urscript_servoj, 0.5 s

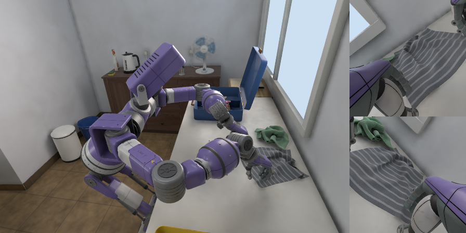R joints 126 41 -89 91 73 -61 30, 634 -124 43, -4 -2 -100, 92 40 -4, 34, tips 15 23 124, 21 71 126, 4 71 125, -13 72 122. L joints 120 34 -83 108 52 -90 79, 570 73 42, -3 1 -100, -99 -12 2, 33, tips 15 -23 125, 21 -71 125, 4 -71 125, -12 -71 122. Torso joints 285. Base. Camera 485 -779 690, -23 84 -49, 97 22 -7
servoj([2.1910, 0.7209, -1.5491, 1.5898, 1.2821, -1.0590, 0.5287]) # right
rq_move(166) # right
set_thumb([0.015, 0.023, 0.124]) # right
set_index([0.021, 0.071, 0.126]) # right
set_middle([0.004, 0.071, 0.125]) # right
set_ring([-0.013, 0.072, 0.122]) # right
servoj([2.1018, 0.5860, -1.4446, 1.8933, 0.9128, -1.5768, 1.3839]) # left
rq_move(166) # left
set_thumb([0.015, -0.023, 0.125]) # left
set_index([0.021, -0.071, 0.125]) # left
set_middle([0.004, -0.071, 0.125]) # left
set_ring([-0.012, -0.071, 0.122]) # left
set_torso([0.285])
set_base([0.000, 0.000, 0.0000])

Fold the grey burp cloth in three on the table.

servoj([2.1857, 0.6972, -1.5417, 1.5391, 1.2934, -1.0506, 0.4969]) # right
rq_move(165) # right
set_thumb([0.015, 0.022, 0.124]) # right
set_index([0.021, 0.072, 0.126]) # right
set_middle([0.004, 0.070, 0.125]) # right
servoj([2.0974, 0.5666, -1.4398, 1.8770, 0.9056, -1.5974, 1.4290]) # left
set_thumb([0.015, -0.022, 0.125]) # left
